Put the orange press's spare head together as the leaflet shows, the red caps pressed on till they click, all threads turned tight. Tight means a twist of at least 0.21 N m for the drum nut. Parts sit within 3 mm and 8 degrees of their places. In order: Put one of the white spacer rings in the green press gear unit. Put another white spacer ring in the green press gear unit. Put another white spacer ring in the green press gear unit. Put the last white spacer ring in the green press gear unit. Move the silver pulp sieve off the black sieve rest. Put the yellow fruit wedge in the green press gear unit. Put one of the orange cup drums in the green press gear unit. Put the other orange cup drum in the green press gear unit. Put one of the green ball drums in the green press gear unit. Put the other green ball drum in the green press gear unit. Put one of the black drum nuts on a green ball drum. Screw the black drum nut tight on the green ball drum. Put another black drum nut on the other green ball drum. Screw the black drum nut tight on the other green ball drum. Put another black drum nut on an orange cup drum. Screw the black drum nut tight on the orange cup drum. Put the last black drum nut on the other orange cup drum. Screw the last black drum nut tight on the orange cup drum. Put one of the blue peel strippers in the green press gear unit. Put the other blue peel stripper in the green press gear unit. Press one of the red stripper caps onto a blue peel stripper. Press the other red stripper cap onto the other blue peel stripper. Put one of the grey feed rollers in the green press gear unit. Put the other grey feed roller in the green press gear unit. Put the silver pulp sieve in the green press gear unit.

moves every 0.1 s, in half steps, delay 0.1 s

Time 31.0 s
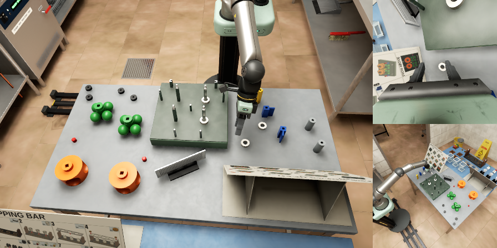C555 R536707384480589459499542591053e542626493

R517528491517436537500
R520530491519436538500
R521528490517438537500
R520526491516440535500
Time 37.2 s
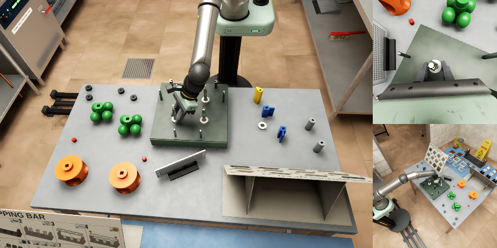C555 R473710403455587479459500591033e520627498

hold
hold
hold
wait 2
R500470500
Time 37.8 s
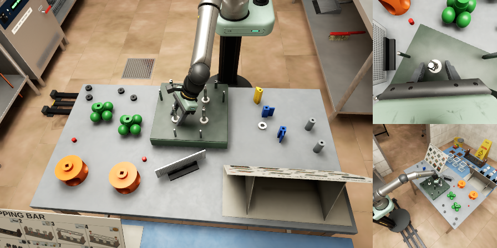C555 R473710403454587479459500591052e520627498

R500438500
R499406501e496466518
R506392500e500464520
R534402500501494499500e514458520
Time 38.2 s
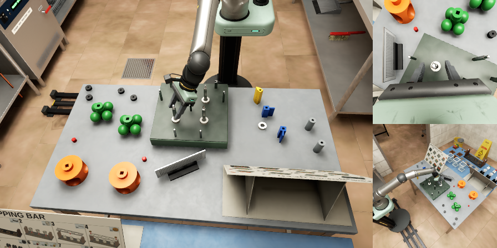C555 R473694403454587479459501591052e519622501

R571426499504488499500e526456517
R602462499504484499500
R620490497503480497500
R626508497504480496500
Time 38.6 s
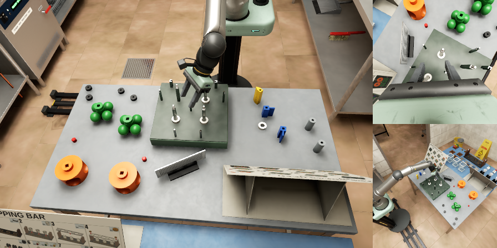C555 R494681403459588476448499586052e527611505

R624520498504480496500
R619542498503480497500
R613558498501482496500
R609568497501482496500
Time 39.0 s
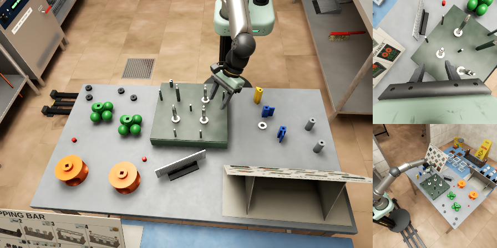C555 R521690402465589472436499577052e536608504

R606570497501482499500
R605570499501482499500
R605572499500482497500
R605570499500482497500
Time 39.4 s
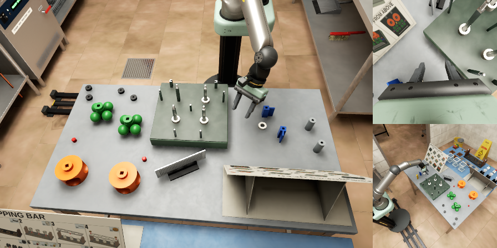C555 R541703402469590469428499569052e542611501

R600566497501482499500
R582554499501486499500
R558540501500490497500
R531520500
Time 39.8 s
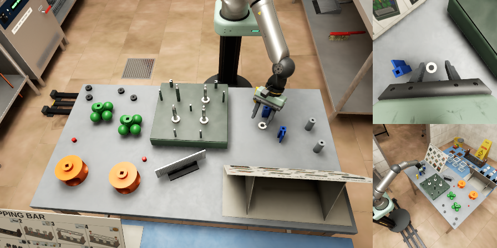C555 R561716401474590466420500560052e551618496

R511508500500498500500
hold
R500500500
hold
hold
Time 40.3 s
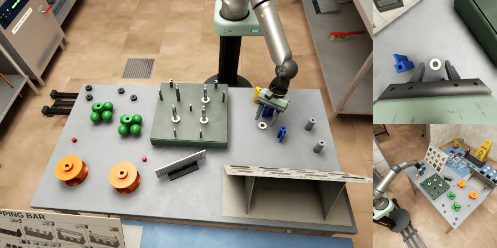C555 R564718401475591466419500559052e553620495

R499512499
R497524497
R499528499
R499524501
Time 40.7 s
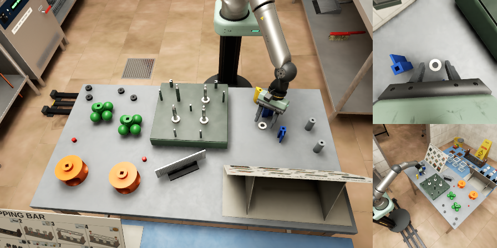C555 R564722401475591466419500558052e553622494

R499516501
R500510500500500500471
hold
R500502500
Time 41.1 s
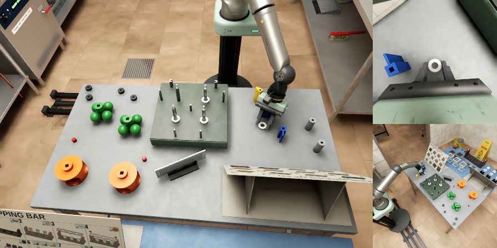C555 R563725401475591466419500558031e554623493

hold
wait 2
R492476503500502500500
R477450506500508500500
R448430516500518500500
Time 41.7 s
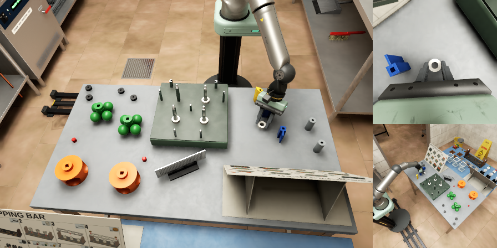C555 R562721401475590466420500560031e553622494

R423428525501526499500
R407424530501532499500
R404424530500534500500
R406426531501532501500e464460534
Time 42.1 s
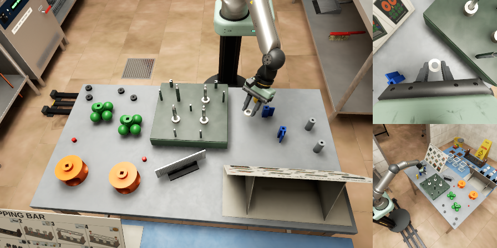C555 R542703408468591472436501577031e545608503

R404426532501532501500
R401428533500534500500
R400432531500534500500
R394444534501536501500
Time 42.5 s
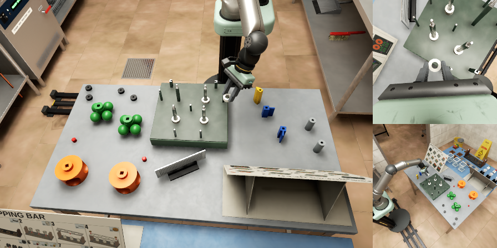C555 R521687415462591482457501591031e538601510

R390456536501538501500
R386470537500540500500
R383484540500542500500
R383492540500540500500
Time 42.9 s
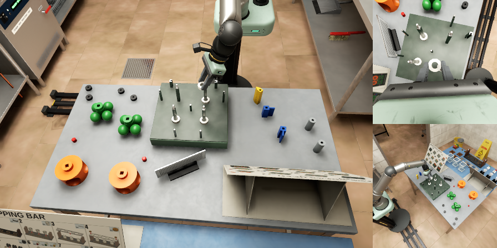C555 R496680424458591494487500599031e531600513

R392496537500538500500
R420510528500528500500
R451524516501518501500
R476518507
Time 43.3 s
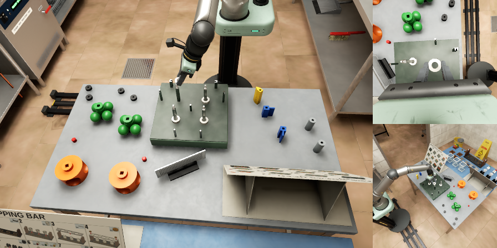C555 R478681430458591503508500600031e525603513

R492508503
hold
hold
hold
hold
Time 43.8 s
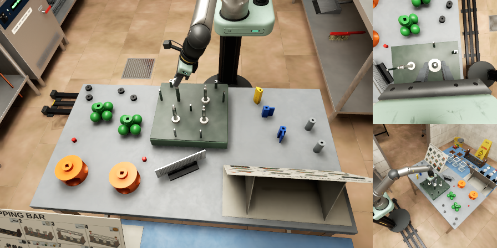C555 R476683431458591504510500600031e524604512

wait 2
R501512499
R501522499499502501500
R501526499
R500526500
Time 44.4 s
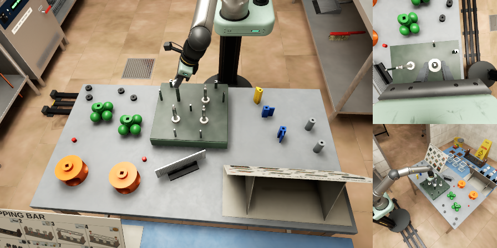C555 R477686430457590504510500599031e524605511

R499524501
R500526500
R500540500
R500556500
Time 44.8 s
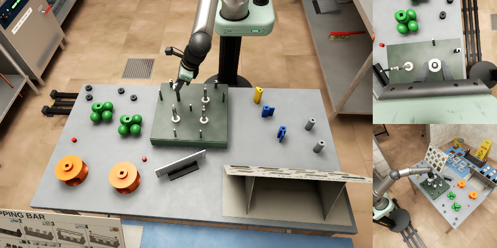C555 R477691430457590504510500599031e524606510

R500566500
R500566500
R501556499
R500540500
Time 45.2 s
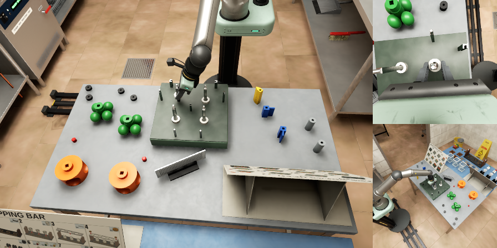C555 R477706430457590504511500599031e523613505

R500520500
R500506500
hold
hold
R500502500500500500521
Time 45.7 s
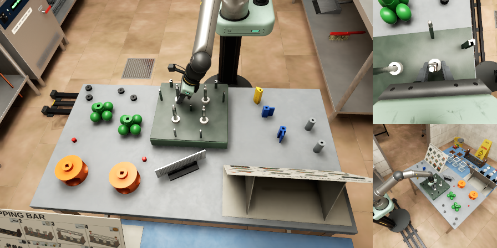C555 R477710430457590504510500599031e523614505

hold
hold
R500498500
hold
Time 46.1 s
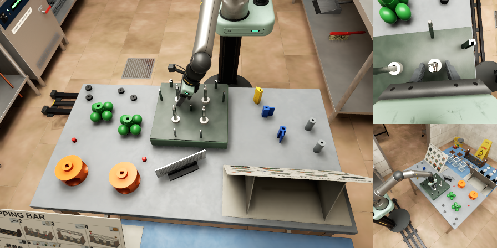C555 R477710430457590504510500599052e523614505

hold
hold
R500474500
R500446500
R500416500
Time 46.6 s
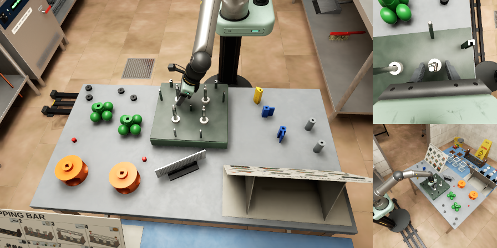C555 R477706430457590504510500599052e523611506

R500400497500498500472
R504398484497494500500
R512410464494488503500
R522454429490476510500
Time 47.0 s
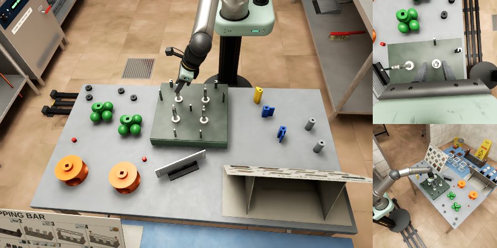C555 R477685428457590501507502600024e525605511

R532496398486466514500
R538520383485462519500
R539522382485460521500
R541522383485462524500
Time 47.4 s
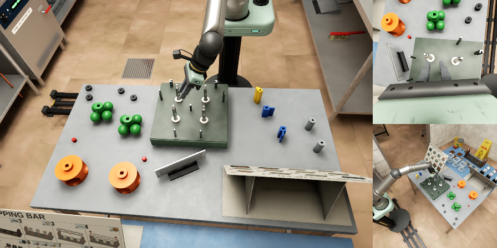C555 R484683406449584481481511598024e531613502

R538524383486464526500
R538522383485464527500
R538524386486466528500
R537542399488470527500
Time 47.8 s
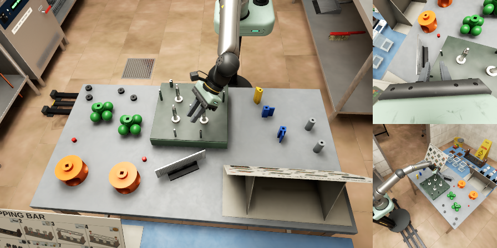C555 R492688381442570458453514587024e538630492

R531560416489476523500
R519562449493484516500
R508556477
R501534493497498503500
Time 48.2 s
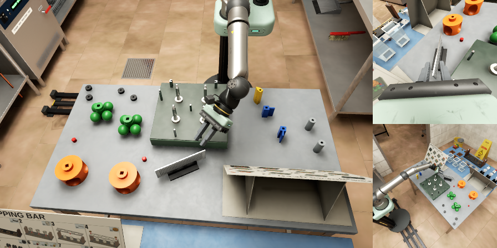C555 R497699366440560446440510579024e542649486

R500516497
hold
hold
hold
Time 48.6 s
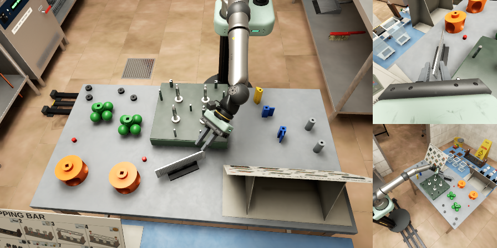C555 R497702365440558446439511579024e542650486

hold
hold
R500516497500500500504
R500530492500498500500
R501536493
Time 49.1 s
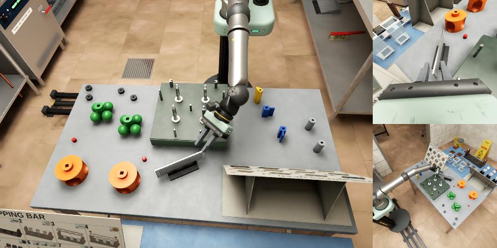C555 R497706365440559445439511578028e542654485

R500532497
R500528500
R500524500
R500510500
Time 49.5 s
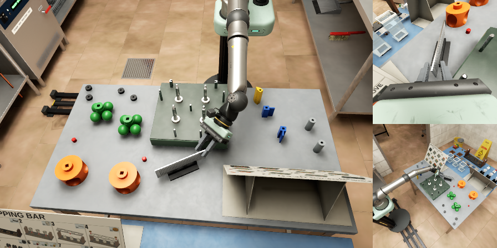C555 R497712364440559445439511578028e542658485

R500504500
hold
R500500500500500500486
hold
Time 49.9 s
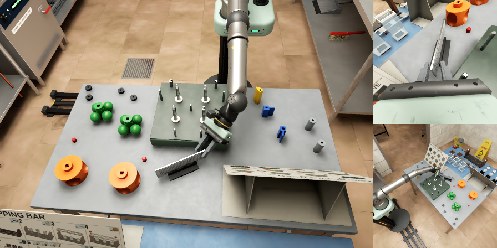C555 R497713364440558445438511578028e542659485

hold
hold
R500500500500500500486
hold
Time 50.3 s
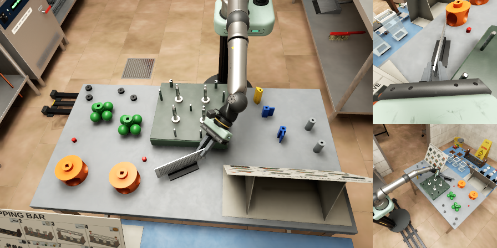C555 R497712364441558445438511578004e542659485

hold
hold
R499490501
R499478501
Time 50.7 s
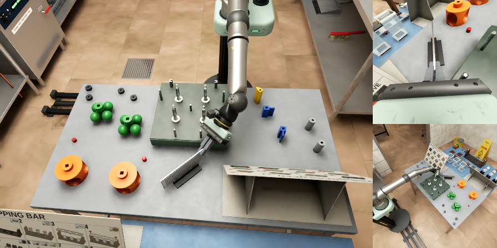C555 R497712364440559445439511578004e542659485

R497468503
R497468503
R497462503
R497460503
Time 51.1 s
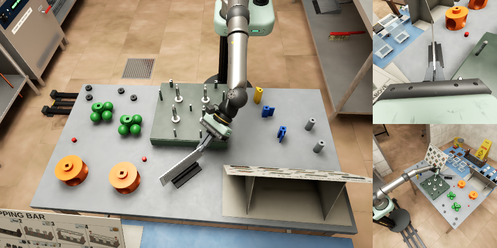C555 R497706365441559445439511578003e542653485

R499472501
hold
hold
hold
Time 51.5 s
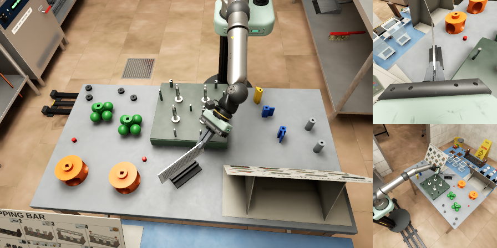C555 R497701365441559445439511578003e541649486

hold
R514480508
R533464518500500503500e513436513
R563464536e533412521
R590486551501498501500
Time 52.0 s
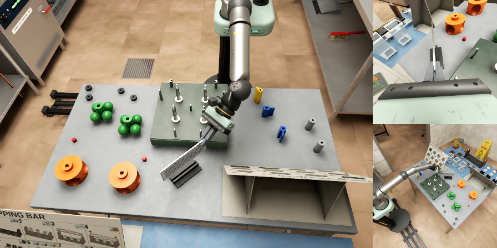C555 R502697368440558445438510578003e545637488

R604494559503498503500
R604498562
R604500559501500501500
R606500561503498503500
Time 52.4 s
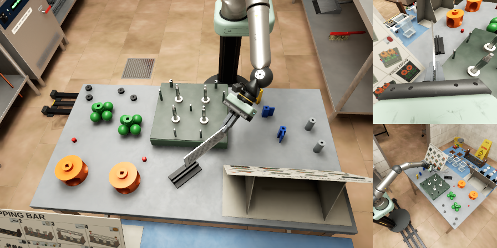C555 R521696379440558445437509577003e557623494

R606500561
R606500561
R607500562503500503500
R607502559503498503500
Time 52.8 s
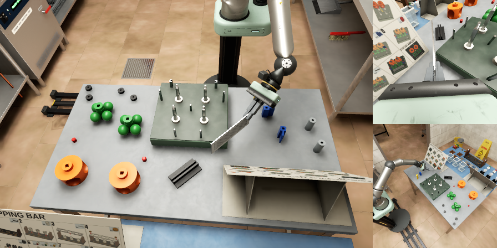C555 R548695394440558445436507577003e574612503

R607502559
R606502561503498503500
R606504561
R607508559
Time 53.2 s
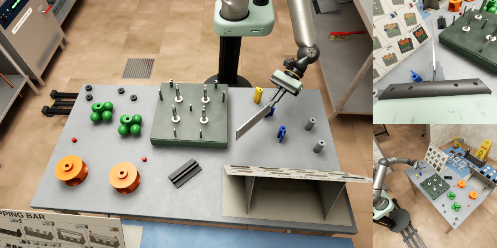C555 R568696406440558445435504576003e582609508

R607514559501498501500
R604518559503498503500
R601524559
R603530558501498501500
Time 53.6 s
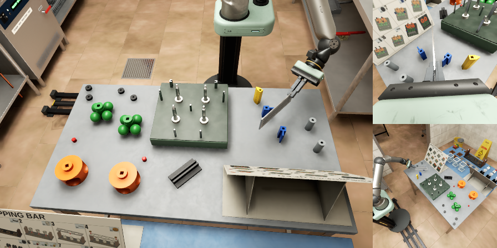C555 R595699420440558446434502575003e596610515

R600530555503498503500e543524511
R593532554
R564538537501498501500
R536542521
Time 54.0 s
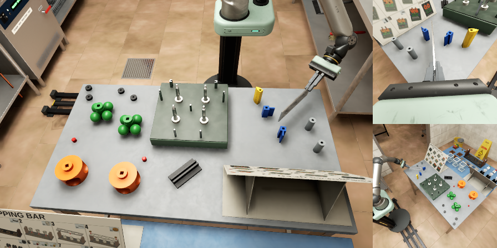C555 R614705431440559446434500575003e603614516

R513528507
R506512503
hold
hold
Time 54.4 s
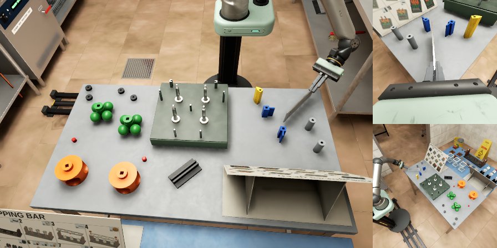C555 R618711434440559446433500574003e607618516

hold
R500508500
R500516500
R500514500
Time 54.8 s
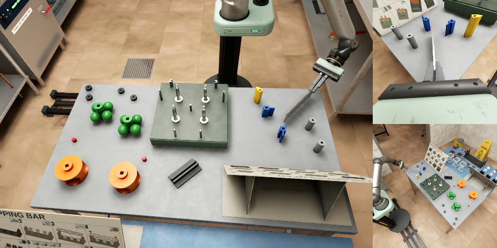C555 R619713434440559446433500574003e607619516

R500508500
R500504500
hold
hold
R500502500500500500510
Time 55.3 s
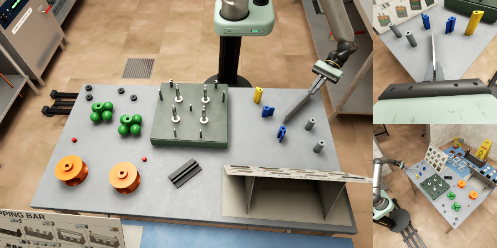C555 R619714434440559446433500574003e608620516

R500502500500500500506
hold
hold
hold
